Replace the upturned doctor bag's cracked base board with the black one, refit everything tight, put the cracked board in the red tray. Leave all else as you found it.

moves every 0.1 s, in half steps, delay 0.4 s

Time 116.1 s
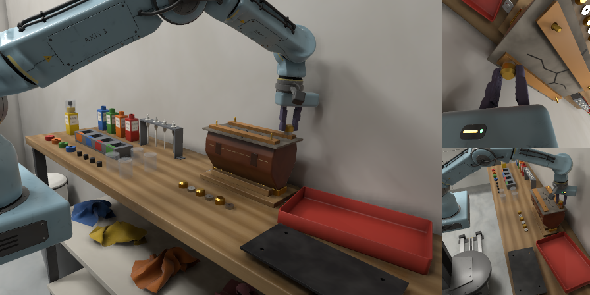C517 R545546441500600500406500466023e479474396

R513498490501412498500e528538460
R510498493501450498500e516524474
Re506508492
hold
hold
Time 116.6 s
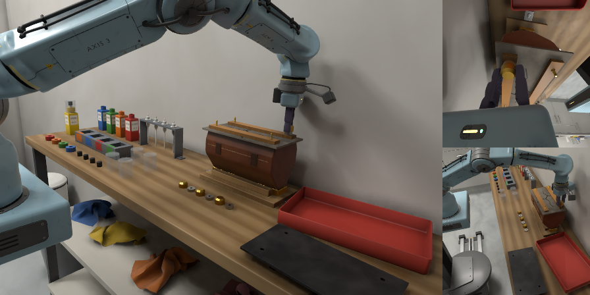C517 R547546439500600499473499404023e484479390

R505498493500504500510
R503498493500514500509
R495500498500550500500e485476513
R486502503500586500500e470454535
R485500504500600500500e467456540
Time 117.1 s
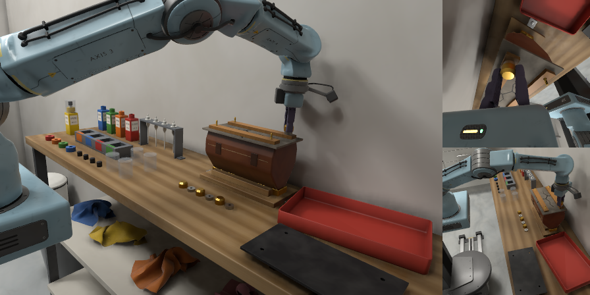C517 R548546439500600500495500400023e486482387

R491498505500602500500
R492498508500600500500
R493500512500602500500
R494500513500602500500
R498500514498604499500
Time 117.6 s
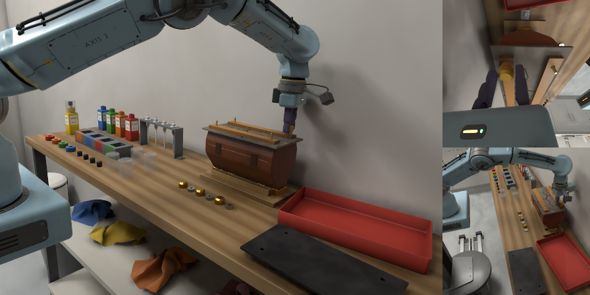C517 R546546438500600500443500418032e481475393

R501500513499604502500
R503500514499606502500
R506502511500604500500
R508500512500608500500
R510500511499610502500
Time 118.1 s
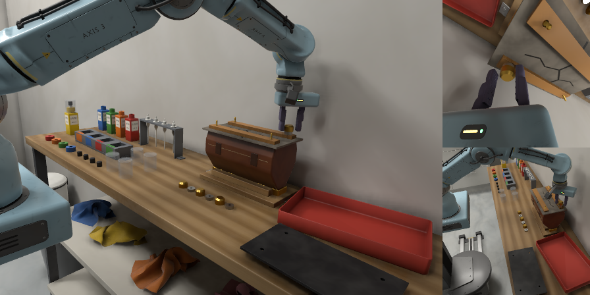C517 R545545441500600500400500499032e478472399

R512500507499612502500
R513500506499612502500
R514500502500610500500e504516517
R516502498497612501500e504520515
R514500493499612502500
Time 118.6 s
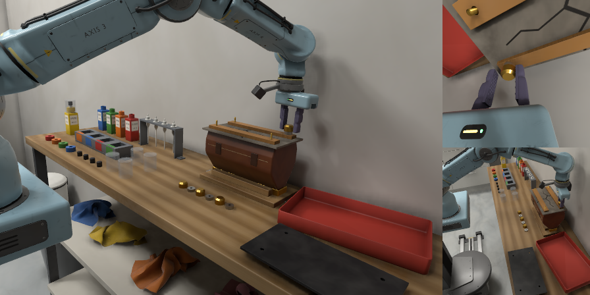C517 R546545444500600500446500584032e476474407

R510502491500612500500
R507500490500594500500
R502500495500550500500
R502500496500516500500
hold
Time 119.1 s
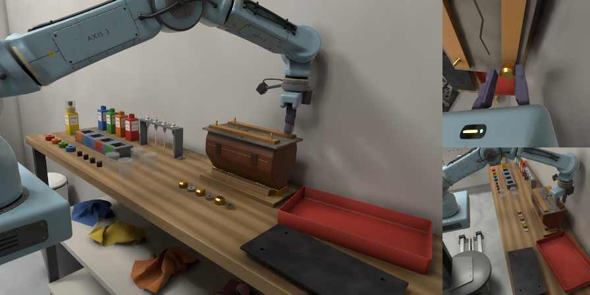C517 R550545445500600500537500593032e477479412

hold
R498500499500494500467
R497500501500484500500
R495500502500448500500
R489500504500410500500
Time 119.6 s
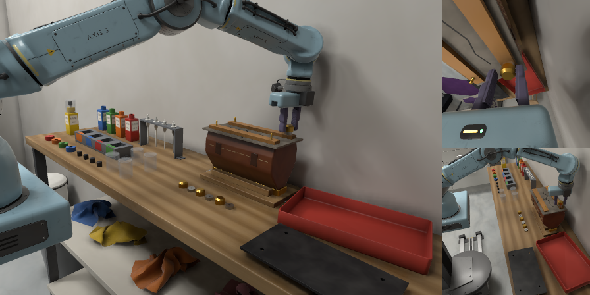C517 R551545443500600500580500560032e476479413

R488500503500390500500
R486500503500386500500
R486500498500388500500
R485500495500388500500
R484498491500388500500
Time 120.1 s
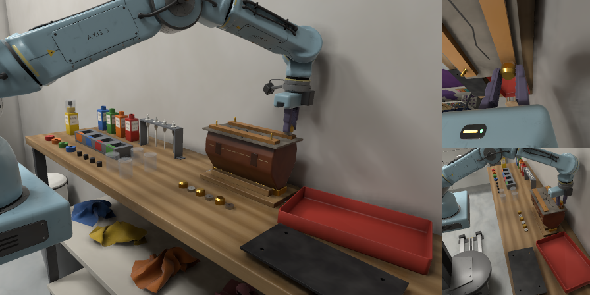C517 R550545444500600500553500585023e476478412

R485498489500386500500
R489498486500390500500
R489498484500392500500
R493498482500392500500e508494466
R495498481498394499500e511498465
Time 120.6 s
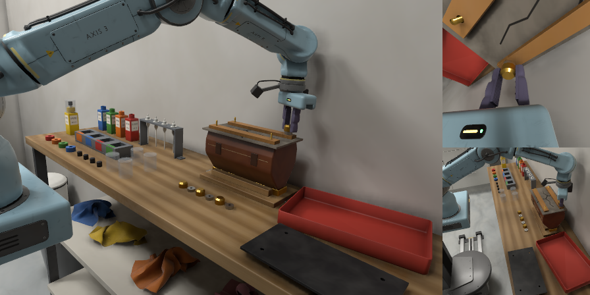C517 R548545445500600500461500592023e476475407

R500498480498394499500e509500469
R502498481500396500500
R505498483500398500500
R507498484501400498500
R509498484501402498500
